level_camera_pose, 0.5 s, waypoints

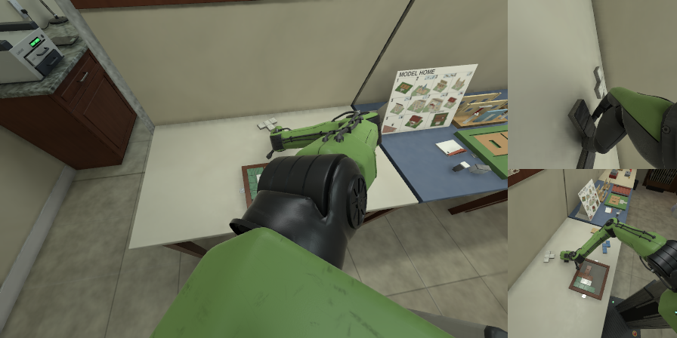R 155 667 596, 57 77 29, -45 0 89, 19, tips 15 22 125, 15 69 126, 6 44 73, -10 41 66. Base. Head -59 58. Camera 683, 0 85 53, 100 0 0
R539667399557577529455500589019t500500500i500500500m500500500r500500500 B500500500 E500500

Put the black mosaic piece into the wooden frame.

R539664399558576530455499589003t502529491i504472490m500500494r500500494
